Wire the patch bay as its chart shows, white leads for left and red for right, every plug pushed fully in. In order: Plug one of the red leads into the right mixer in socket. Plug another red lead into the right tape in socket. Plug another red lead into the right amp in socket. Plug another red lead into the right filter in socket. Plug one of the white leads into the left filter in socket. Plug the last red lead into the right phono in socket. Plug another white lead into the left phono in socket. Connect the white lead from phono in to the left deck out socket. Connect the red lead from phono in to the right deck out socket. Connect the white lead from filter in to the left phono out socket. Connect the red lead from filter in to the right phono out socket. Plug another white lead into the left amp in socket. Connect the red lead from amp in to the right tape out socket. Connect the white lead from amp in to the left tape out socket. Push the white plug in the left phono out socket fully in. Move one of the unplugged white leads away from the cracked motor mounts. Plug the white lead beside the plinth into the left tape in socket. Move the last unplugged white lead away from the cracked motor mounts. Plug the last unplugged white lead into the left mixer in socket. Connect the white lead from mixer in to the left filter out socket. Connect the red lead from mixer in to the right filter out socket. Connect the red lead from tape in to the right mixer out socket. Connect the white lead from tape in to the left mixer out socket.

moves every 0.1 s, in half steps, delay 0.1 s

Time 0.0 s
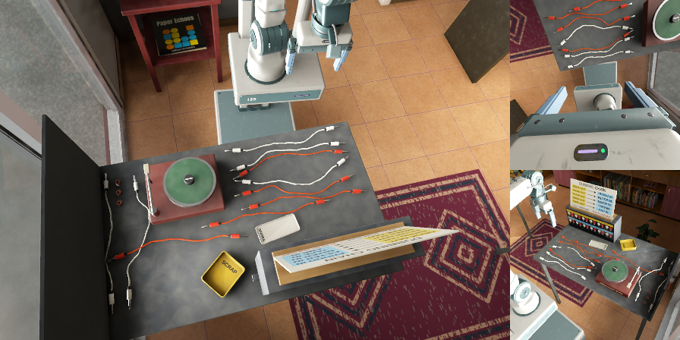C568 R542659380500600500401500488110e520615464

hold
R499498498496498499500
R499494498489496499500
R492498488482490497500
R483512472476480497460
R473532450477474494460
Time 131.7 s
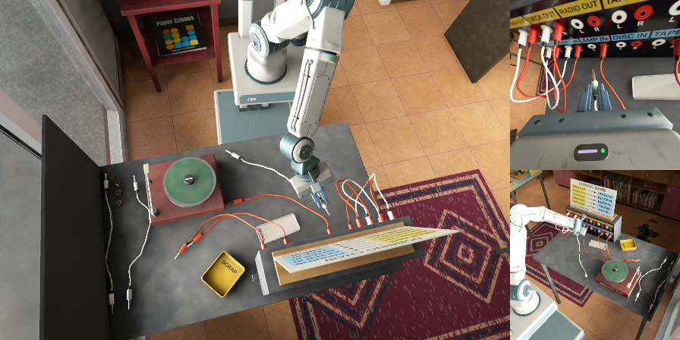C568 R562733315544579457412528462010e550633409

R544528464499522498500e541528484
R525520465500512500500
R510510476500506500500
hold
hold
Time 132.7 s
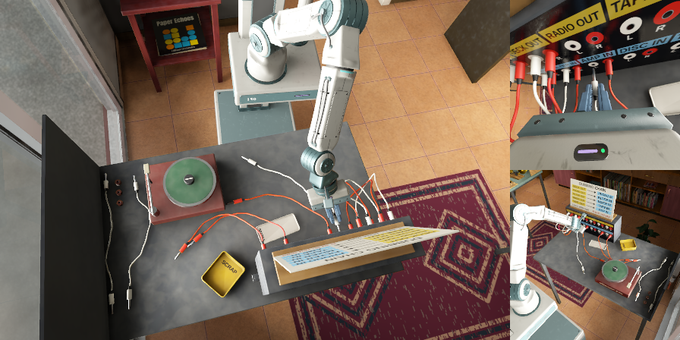C568 R572738304538578450407531478010e558640404

R505500480
R503500489
hold
hold
R504500491
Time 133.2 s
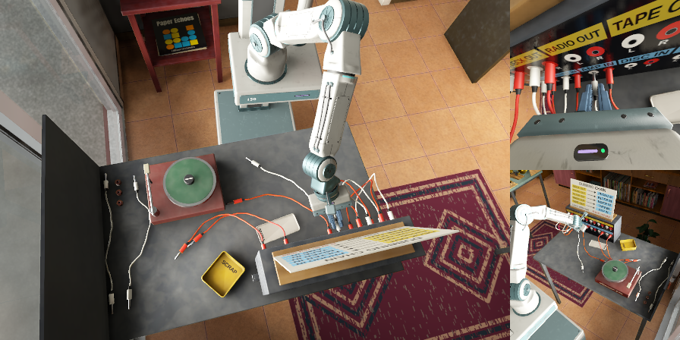C568 R573738301537578450407531478010e559642402

R505500482
R507500475
R507500473
R508500471
R509500468
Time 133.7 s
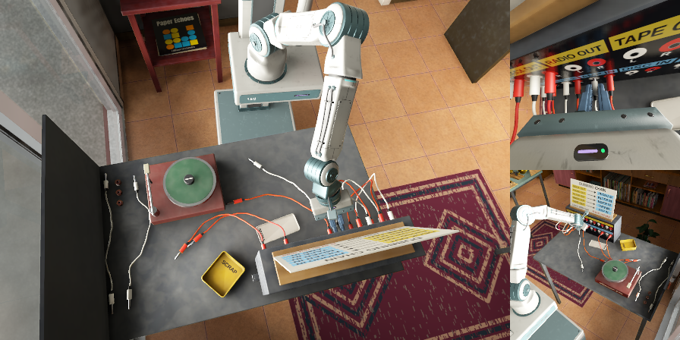C568 R574738297537579451407531479010e560645399

R507500475
hold
hold
R504500491
R502500499498500499510
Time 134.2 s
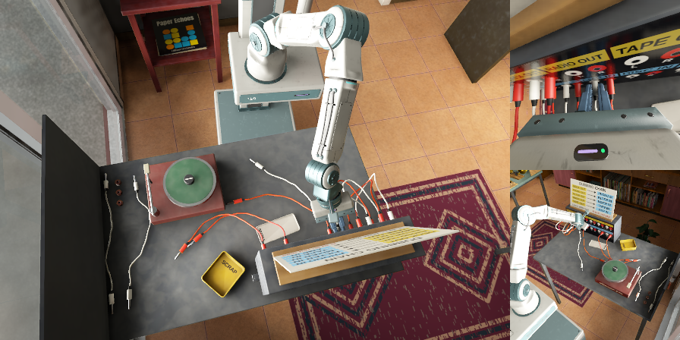C568 R574738296537579451407530478010e560646399

R501500502498500499509
hold
hold
R497496503
R489482512500504500500
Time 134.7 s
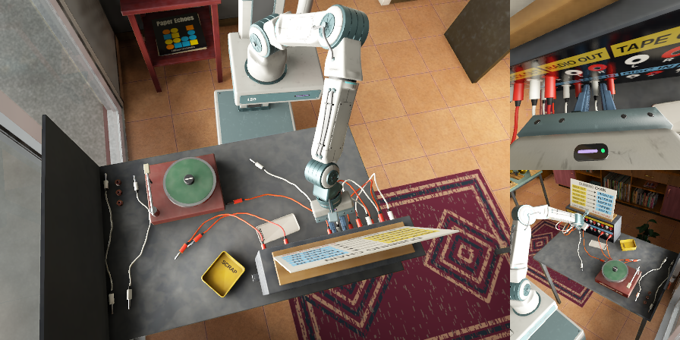C568 R574738296538578450407531478019e560645399

R475466522500510500504
R457466525499522502500e499468540
R443478525499532504500e506472542
R439492520500538506500
R434500517500538508500
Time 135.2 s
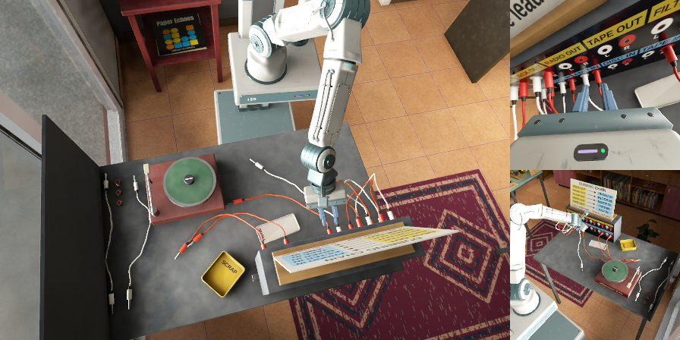C568 R564732302527578444404529495023e559639407

R432504516501538510500
R430506516503538510500
R432510518503538510500
R433514520503538510500e551524512
R433512522503538510500e559532510
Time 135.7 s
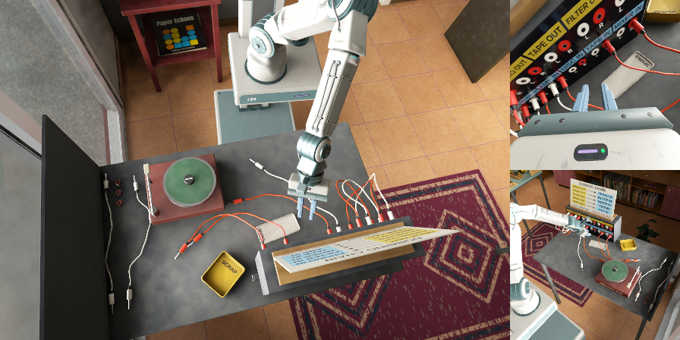C568 R546733307499580440407521529023e564638413

R431512522505538509500e562540505
R430512523505538509500e562548498
R431512522505538509500e561556495
R431510522504538507500e557562489
R430510525506538507500
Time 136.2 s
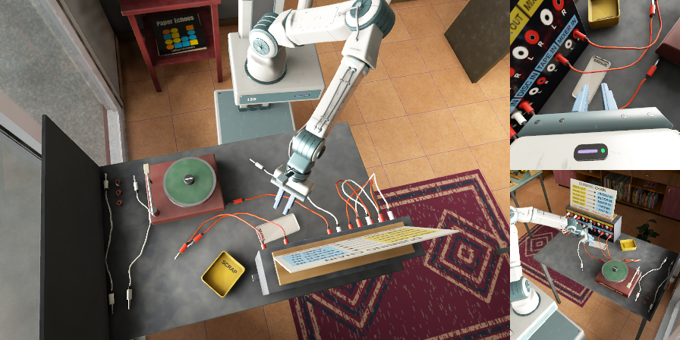C568 R526736313471581449423512563023e582652413

R430510525509538508500
R430510523509538508500
R427510521508538506500
R428510523507538504500
R433510522507538504500
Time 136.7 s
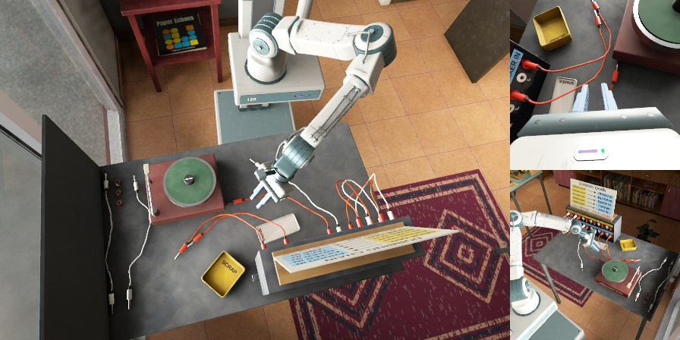C568 R509739319454582467447504584023e589665407

R439514520506536505500
R456518515503528503500e499550467
R476522509502520501500
R490514503
hold
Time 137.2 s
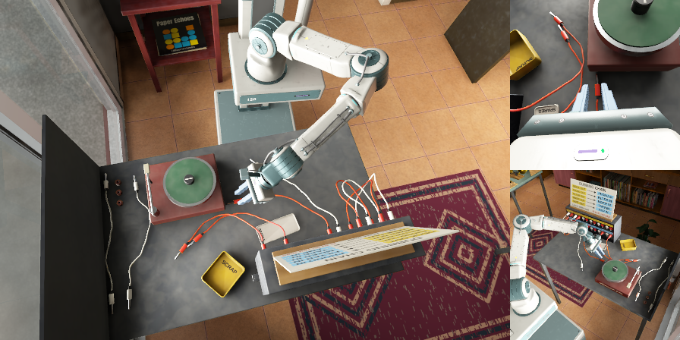C568 R498743323445582483470500595023e589678397

hold
hold
hold
R499514502500502500500
R497530505
R497540505500502500500
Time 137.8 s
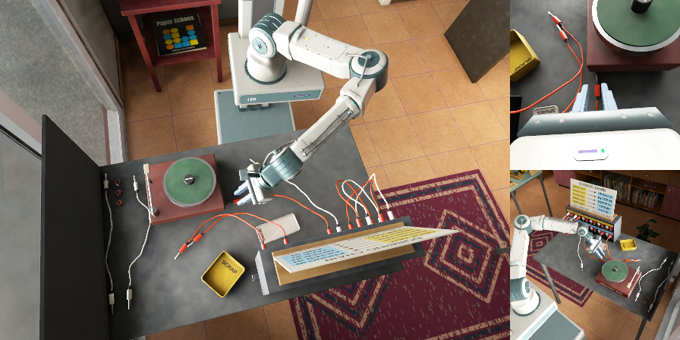C568 R497744323445582483471500596023e588679397

R499538504
R501532502
R500522500
R500514500
R500508500
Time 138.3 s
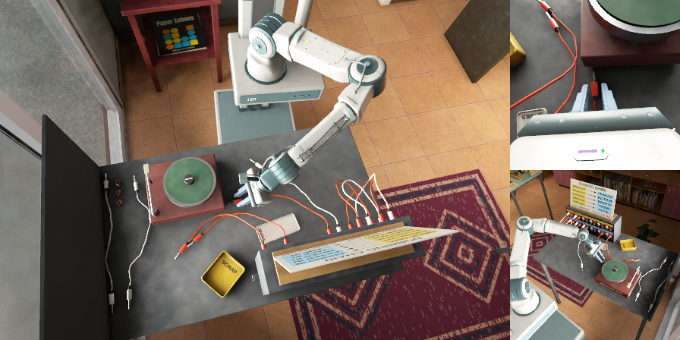C568 R497753324445582484471500596023e589683395

R500508500
R500508500499500498477
hold
hold
hold
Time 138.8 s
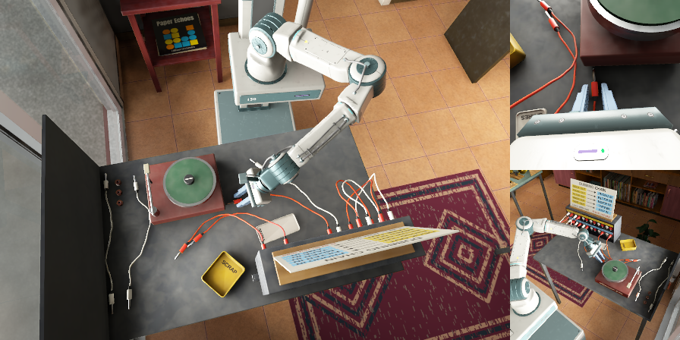C568 R497753324445582483471500596023e589683395

hold
hold
hold
hold
R507488494500494500500
R512470492500486500500e503472516
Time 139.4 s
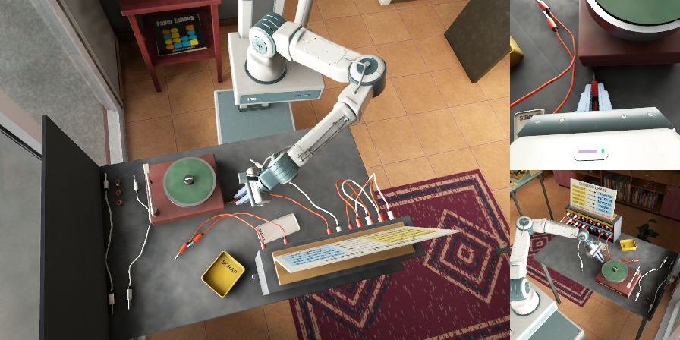C568 R497753324445582484471500596011e589683395

R524460495500476500500e504454528
R538464493499466498500e502442537
R549472490500462500500
R553476489500462500500
R554478486500462500500
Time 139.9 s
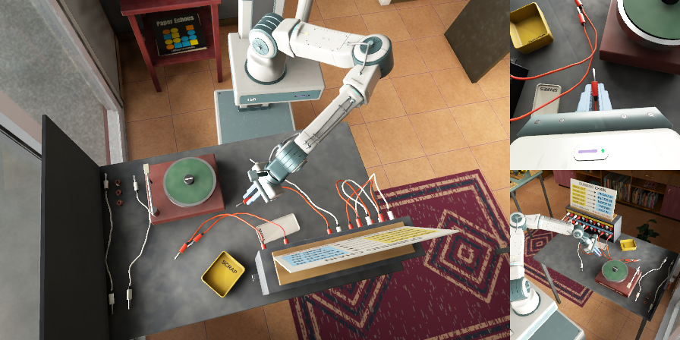C568 R506745322451582470447500585011e589671403

R554476486500460500500
R552476485500460500500
R551474483499462498500
R548472480499462498500
R548468478499462498500
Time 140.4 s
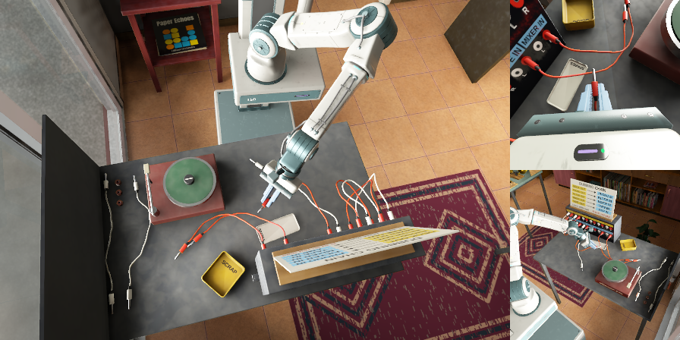C568 R520738318465582454420500560011e584654412

R543466477498462501500
R541466476500462500500e453452512
R539466476500460500500e450456508
R539466478499460498500
R542464481499462498500
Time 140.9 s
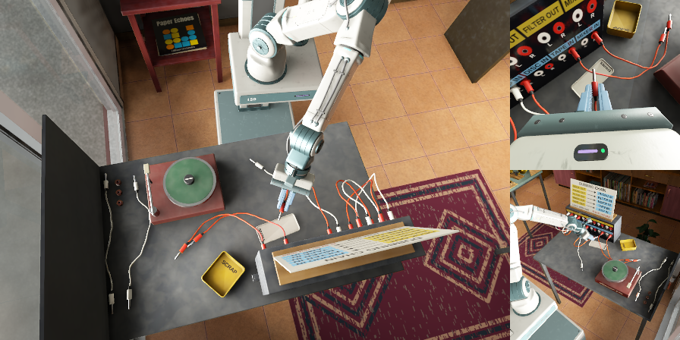C568 R531730312484582445404500528011e572641415

R543466483500462500500
R541470484500462500500
R541472482499462498500
R540478480499462498500
R536484475500464500500
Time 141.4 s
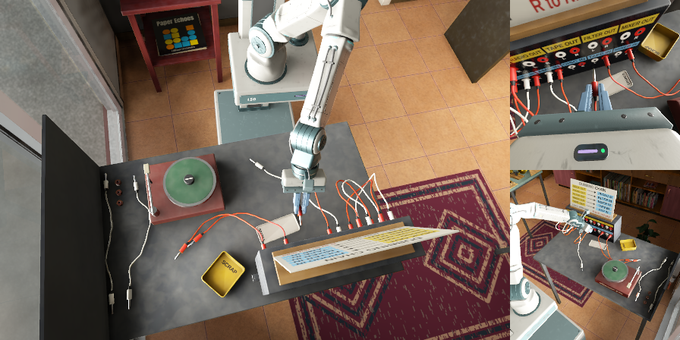C568 R542721307504582443400500493011e559633417

R528496469500476500500
R517506466499486498500
R510508478
hold
R500498500
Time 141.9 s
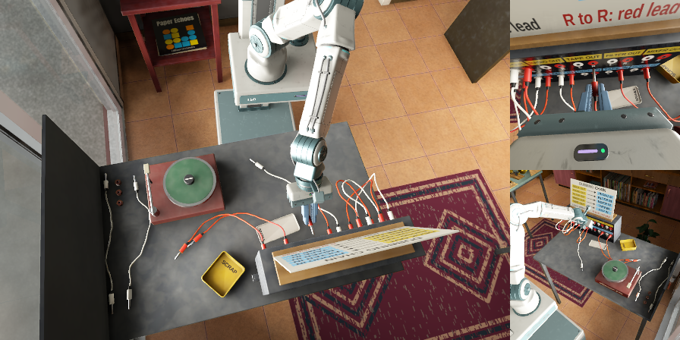C568 R548721300514582444403501477011e554634411

hold
hold
hold
R501500489
R505500480501498502500
R505502476e516518483
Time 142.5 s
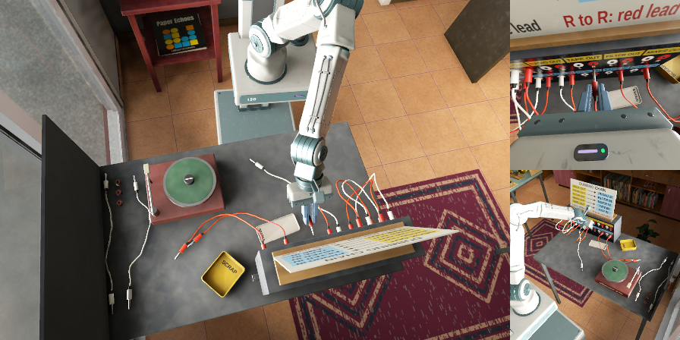C568 R548721299514582444403501477011e555635410

R506500479
R504500486
hold
hold
R503500489
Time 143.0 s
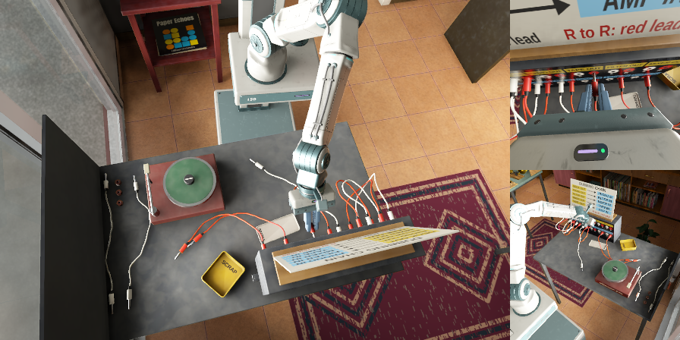C568 R549721295513582444403500477011e557638407

R505500480
R507500473
R507500475
R508502471498502499500
R509502466
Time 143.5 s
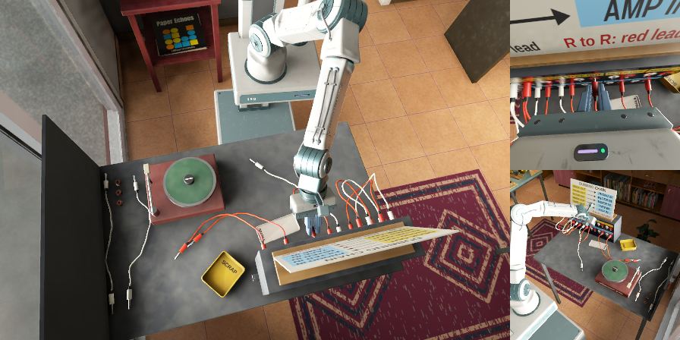C568 R549721292513583445403500477011e558640404

hold
R506500477
hold
hold
R503500489
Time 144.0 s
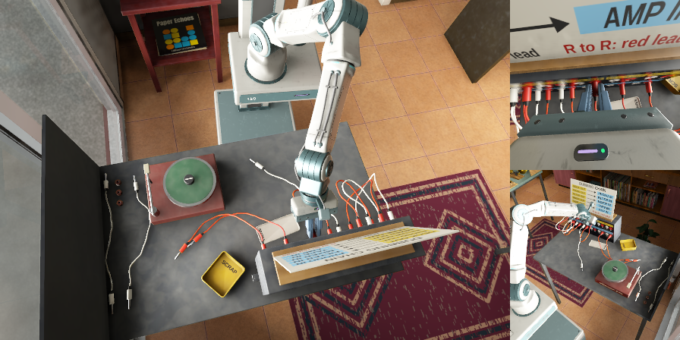C568 R550721291513583446403501477011e558642403

R499500498496500499510
R500500500496500499508
hold
hold
R499496502
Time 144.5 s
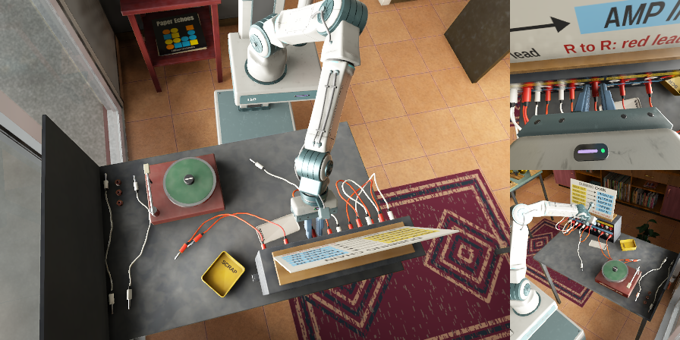C568 R550721290513582444403500477019e558641403

R496484514500504500500
R493470525500512500508
R488470531500524500500
R484480532500534500500e544498537
R484490530501538502500
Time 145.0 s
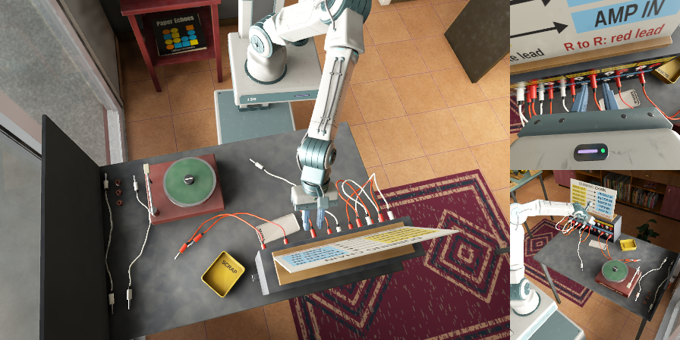C568 R548716296506582443401500490027e560638409

R483496528501538502500
R479502527500540500500
R477506528500540500500
R479508529501538502500
R479508529502538501500
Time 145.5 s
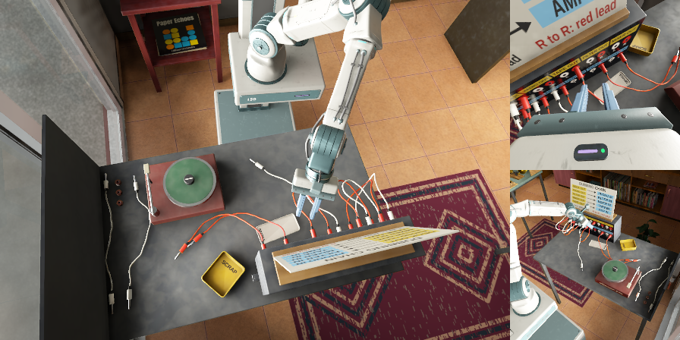C568 R543716303486582444403500525027e574641417

R479510529502540499500
R479510529500540500500
R480512531500538500500e552550508
R478512531500538500500
R478514531501540502500
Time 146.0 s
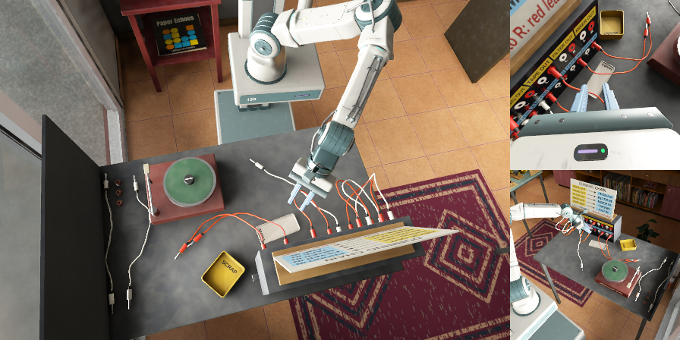C568 R537718312467582453418501557027e587652420

R478512531501540502500
R480514533500538500500
R479514533500538500500
R479514533502538499500
R479514533502538499500
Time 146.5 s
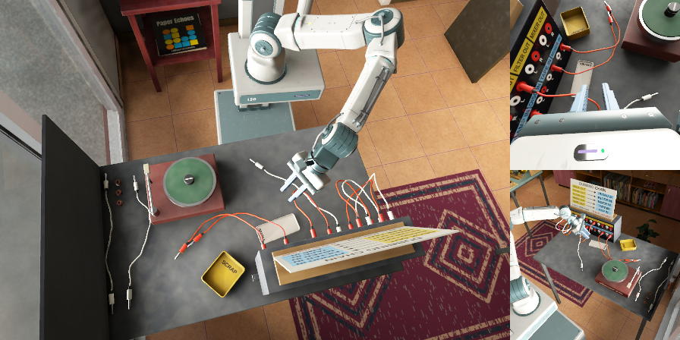C568 R532722320453582467444501583027e597664419

R479514533500538500500
R479514535501540502500e517546487
R481514535502540501500e512542484
R481516535502538499500e508536483
R479514535500538500500
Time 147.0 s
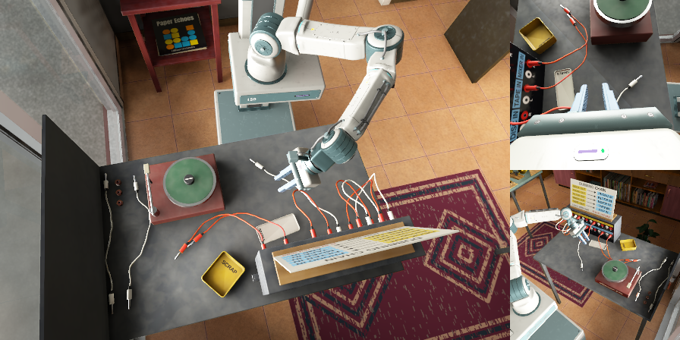C568 R527725330444582487477500597027e601675416

R479514535500538500500
R481516535500538500500
R481514535500538500500
R483514534502540499500
R481514535502540499500
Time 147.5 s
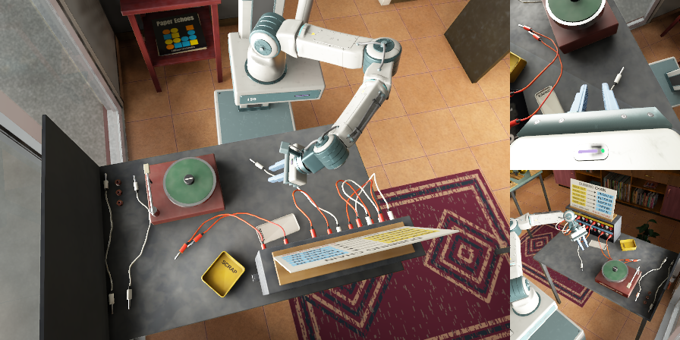C568 R522729339443582506512501599027e601682412

R481514535500538500500
R483512534500538500500e491522476
R482512532500538500500e490526474
R484514532500538500500
R484514532502538499500
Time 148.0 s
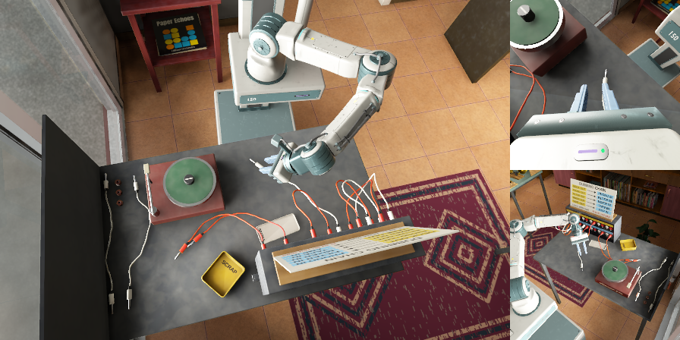C568 R517733348449582526546501589027e599688405

R486514531502538499500
R487514527500538500500
R490516524500538500500
R492520515500530500500
R496520507500520500500
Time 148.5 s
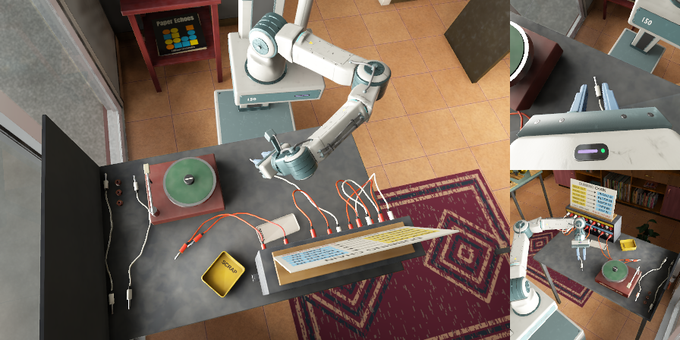C568 R514738355462582543575500566027e594692397

R499512504500510500500
hold
hold
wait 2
R500504500500492500500
R500508500500484500500
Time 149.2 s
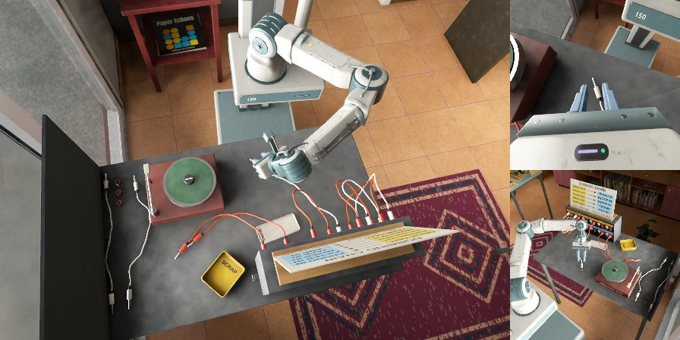C568 R514739356464582544578500563027e593693397

R502514501500476500500e521510523
R502518499500468500500
R502520499500466500500
R504520499500466500500
R504520499500464500500
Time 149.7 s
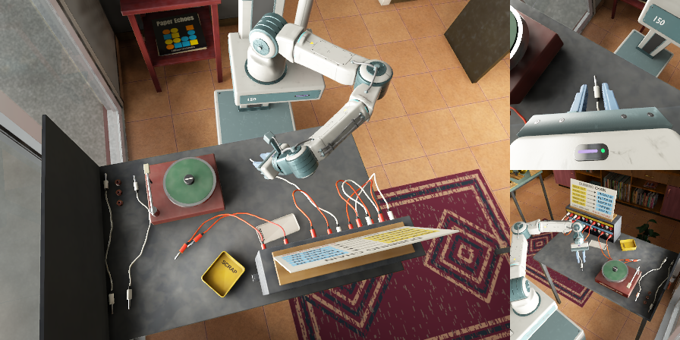C568 R514743356455582535562500579027e598694402

R504522499500464500500
R504528499500470500500
R502530499500478500500e517512522
R500528500500488500500e509520508
R500524500e505514503
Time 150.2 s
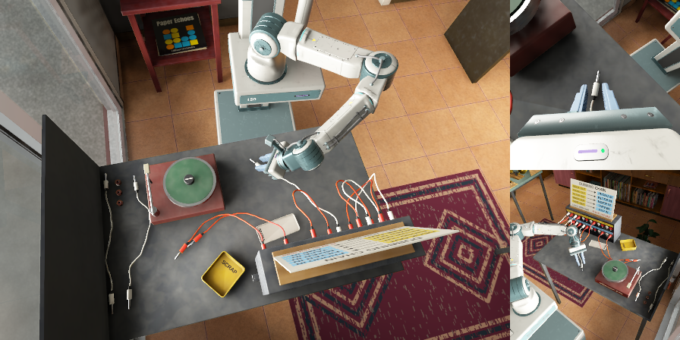C568 R515750355447582521537500593027e603694410

R499518498
R500508500
R500504500
R500504500500500500473
hold
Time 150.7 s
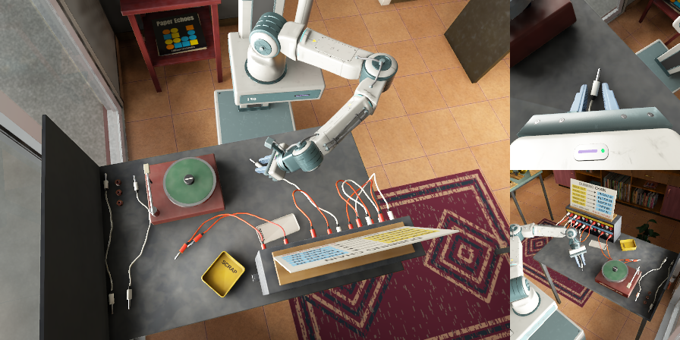C568 R515753355446582520535500594027e604696410

hold
hold
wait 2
R500502500
R500488500499494498500
R501470498499486498500
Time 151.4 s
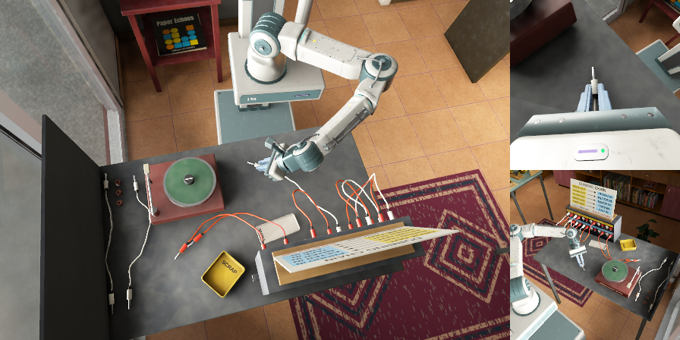C568 R515753355446582520535500594011e604697410

R506462492500476500500
R510466485501468502500
R513470480500464500500
R517474478500464500500e510474533
R518476476500464500500e507474529
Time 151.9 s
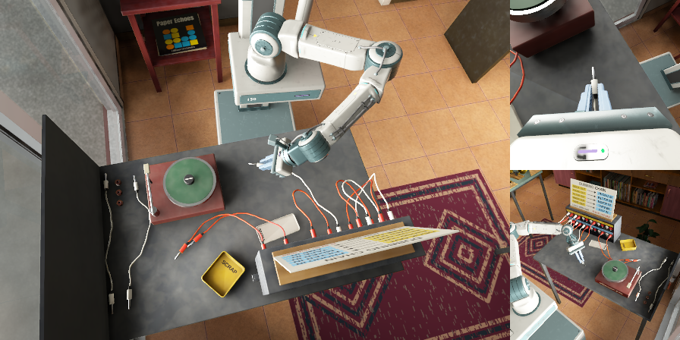C568 R517745352443582507512500599011e606688416

R520476475498462501500e505470532
R522474475498462501500
R524474474500462500500
R525476472500462500500
R525474472500464500500
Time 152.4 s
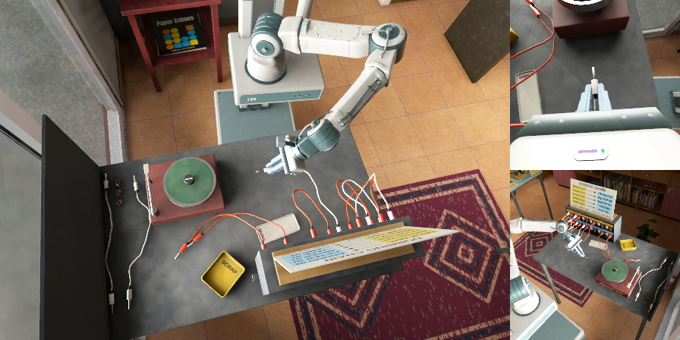C568 R523739346444582487478500598011e607680425

R527472471500464500500
R529472471500462500500
R529472471500462500500
R529472471499462498500e480452518
R531472470499462498500e475452516
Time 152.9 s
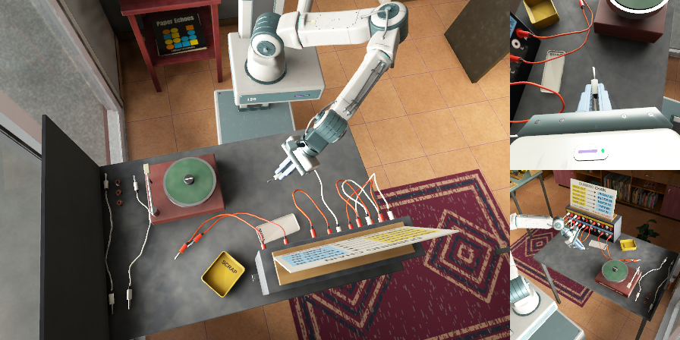C568 R530731338451582469446500584011e603667430

R531470470498464501500e471448515
R531470470498464501500e466444512
R531472470500462500500e462444507
R530472468500462500500
R530474468499462498500
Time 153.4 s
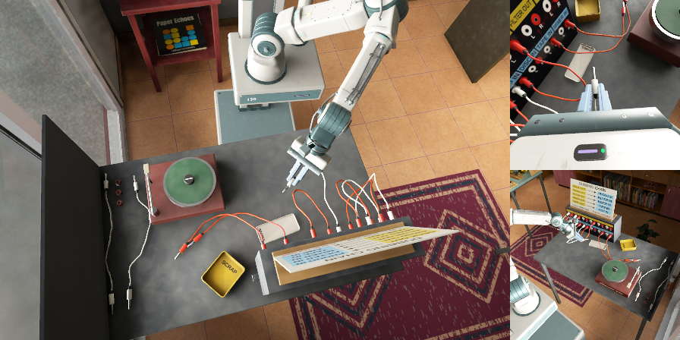C568 R539723329466582453419500558011e593651434

R530476468499462498500
R528478469499462498500
R530482468500464500500
R526484469500464500500
R526488467500462500500
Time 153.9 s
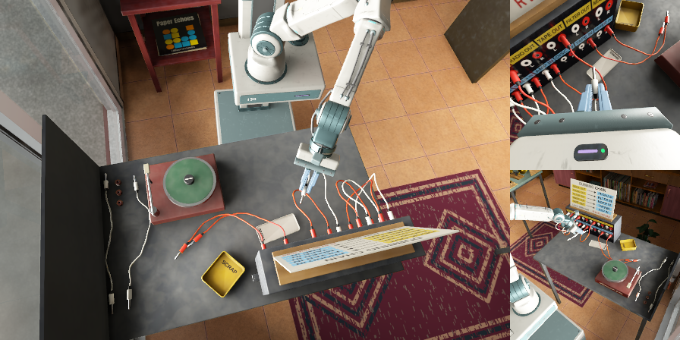C568 R546718321483582445405500530011e581640432

R522494469499462498500
R521502465499462498500
R518508463500462500500e448488459
R517512459498464501500
R517516458498468499500
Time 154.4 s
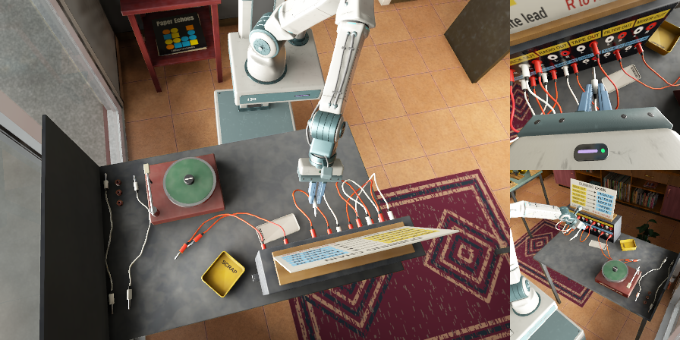C568 R552717312502582443400500496011e565632424

R511516459499476498500
R508514464500484500500
R506508479
R502502493
hold
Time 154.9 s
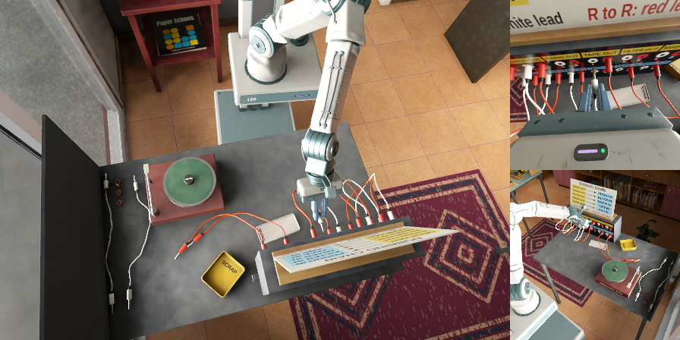C568 R555721303513582444403500477010e560635414

hold
hold
hold
R503500489
R506502479
R508502477
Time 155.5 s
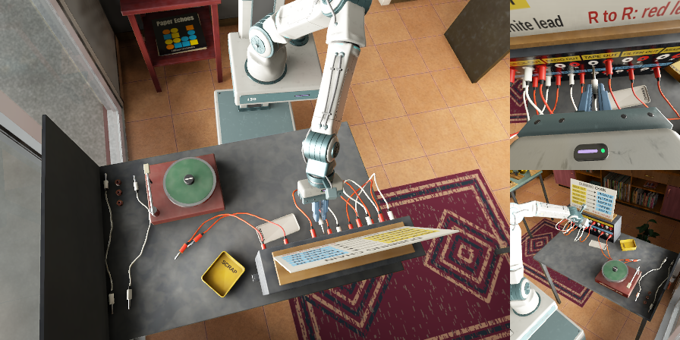C568 R555721301513582444403500477010e560635413

R505500482
R504500486
hold
hold
hold
R504500491
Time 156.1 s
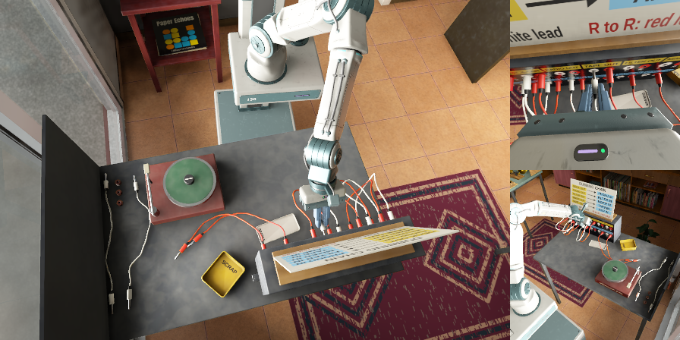C568 R556721298513582444403500477010e561638410

R505500482
R507500475
R507500473
R508500471
R508502471
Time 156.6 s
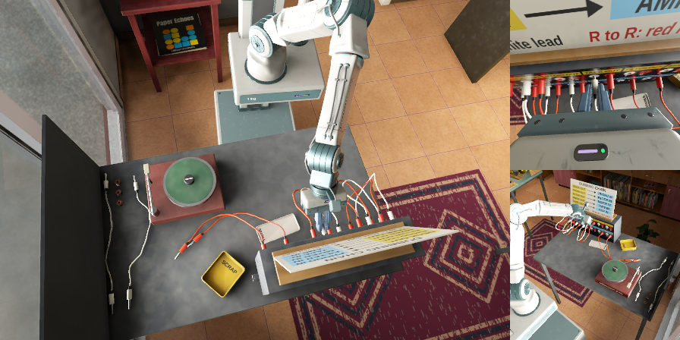C568 R557721294513582445403500477010e562640407

R506502479
hold
hold
R504500491
R502500499498498499510
